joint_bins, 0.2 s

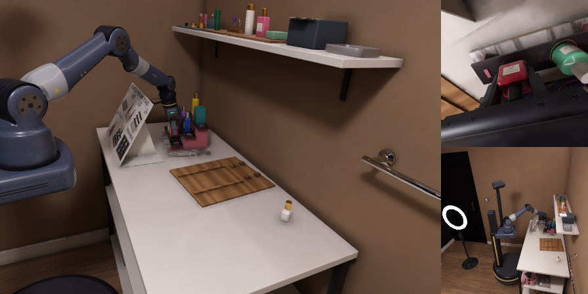R joints -24 71 47 -8 55 -134, 661 237 97, 15 -6 -99, 32 95 0, 44. Torso joints 583. Base. Camera 25 -961 605, 56 73 -40, 81 -58 7

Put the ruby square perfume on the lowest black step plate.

128 130 127 128 127 128 78 128 128 128 128
